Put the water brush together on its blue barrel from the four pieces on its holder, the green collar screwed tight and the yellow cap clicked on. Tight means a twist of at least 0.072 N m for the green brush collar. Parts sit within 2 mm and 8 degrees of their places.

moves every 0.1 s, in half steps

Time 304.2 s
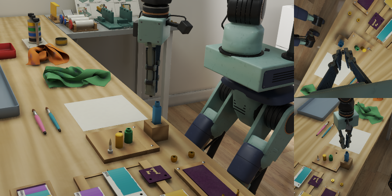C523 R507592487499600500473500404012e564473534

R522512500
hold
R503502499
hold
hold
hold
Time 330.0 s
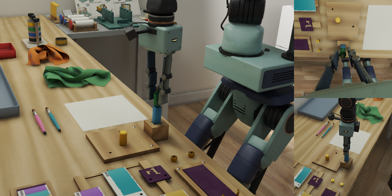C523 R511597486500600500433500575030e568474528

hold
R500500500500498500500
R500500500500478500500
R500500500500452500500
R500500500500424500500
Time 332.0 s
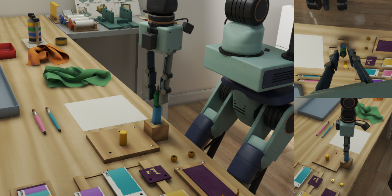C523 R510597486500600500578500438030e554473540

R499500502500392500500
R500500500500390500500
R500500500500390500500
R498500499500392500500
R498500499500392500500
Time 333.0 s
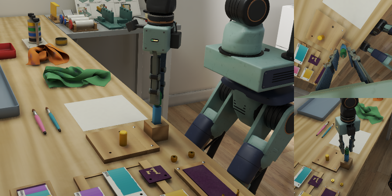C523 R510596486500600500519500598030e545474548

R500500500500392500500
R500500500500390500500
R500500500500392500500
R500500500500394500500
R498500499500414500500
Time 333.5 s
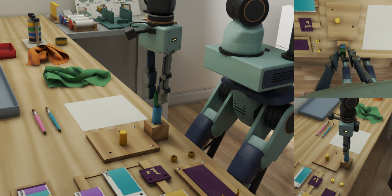C523 R510596486500600500427500569030e538477553

R500500500500438500500
R500500500500468500500
hold
hold
R500500500500500500485
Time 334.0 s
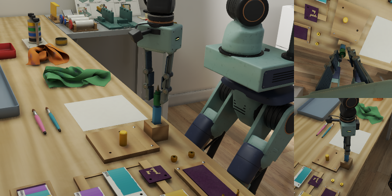C523 R510596486500600500415500552030e536478554

hold
hold
hold
hold
hold
R500500500500504500500
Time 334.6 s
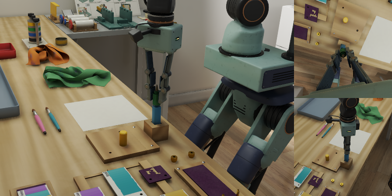C523 R510596486500600500415500552020e536478554

R500500500500524500500
R500500500500548500500
R500500500500576500500
R500500500500596500500
R500500500500606500500
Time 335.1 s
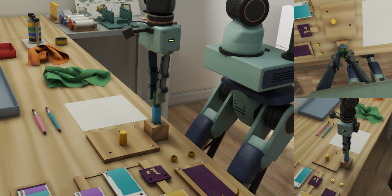C523 R510596486501600500454500589020e540476551

R500500500499608502500
R500500500499608502500
R501500498500610500500
R501500498500608500500
R501500498500608500500
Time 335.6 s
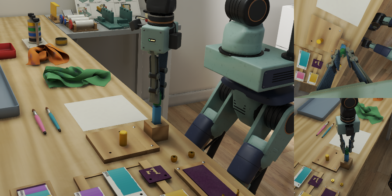C523 R510597486500600501552499586020e546474547

R500500500500610500500
R498500499499610502500
R498500499499610502500
R500500500499610502500
R500500500498608499500
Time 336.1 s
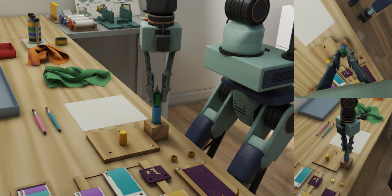C523 R511597486500600500600500499020e551473543

R500502500498608499500
R498502499500610500500
R500500500502608501500
R500502500500608500500
R500502500500608500500
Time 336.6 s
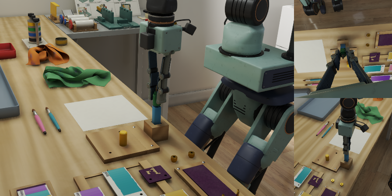C523 R511597486500600500551500414020e555473539

R500502500500610500500
R500502500500610500500
R500502500499608502500
R500502500499608502500
R500502500500610500500
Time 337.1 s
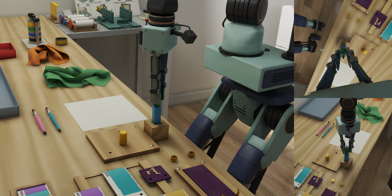C523 R511597487500600500453500412020e560473536

R500502500500610500500
R500502500500608500500
R500502500500608500500
R500502500500608500500
R500502500499608502500
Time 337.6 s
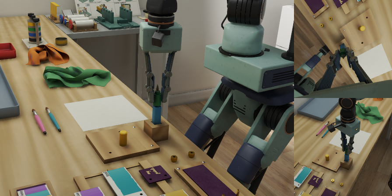C523 R511597487501600500401501485020e563474532

R500502500499608502500
R500502500500606500500
R498502499500586500500
R500502500500562500500e520506482
R500502500500532500500
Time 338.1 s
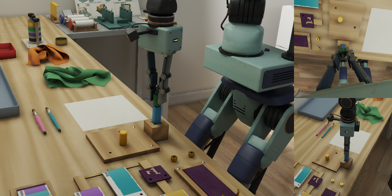C523 R511597487501600500430501572020e568475527

R500502500502510501500
hold
hold
R500502500500500500510
hold
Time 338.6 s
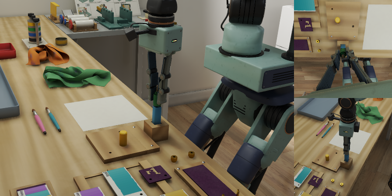C523 R511597487500600500434500575022e569475527

hold
hold
R500498500499494502500
R500498500499476502500
R502500501500454500500
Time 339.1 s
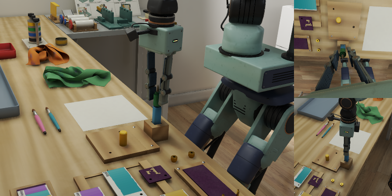C523 R511597487500600500428500570031e569475527

R500502500500426500500
R498500499500402500500
R500498500500392500500
R500500500500392500500
R500500500500392500500
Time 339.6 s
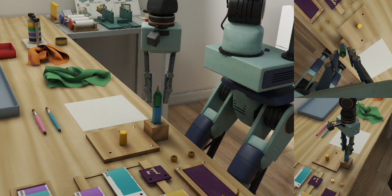C523 R511597486500600500401500489031e564474531

R500500500500392500500
R500500500500390500500
R500500500500392500500
R500500500500390500500
R500500500500392500500
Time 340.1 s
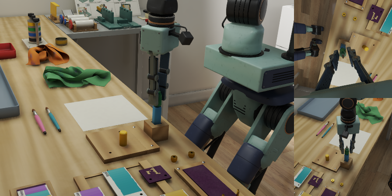C523 R511597486500600500458500409031e560473535

R500500500500392500500
R498498499500392500500
R497498501500392500500
R500500500500390500500
R502500501500390500500
